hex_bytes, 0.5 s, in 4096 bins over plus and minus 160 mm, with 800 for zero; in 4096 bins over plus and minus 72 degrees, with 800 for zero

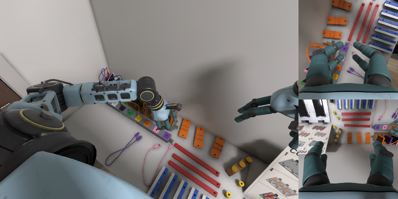R 319 346 188, 0 100 0, -82 0 57, 112, tips 19 -66 131, 19 66 131, -19 66 131, -19 -66 131. L 89 545 309, 45 89 -8, -28 6 -96, 22, tips 19 19 131, 19 -19 131, -19 -19 131, -19 19 131. Base. Camera 773, 0 78 63, 100 0 0

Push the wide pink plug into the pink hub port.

7FE8068018008008000008008008008008008008008008008008008003E2987AF795AA495F8CDB800800800800800800800800800800800800800800800
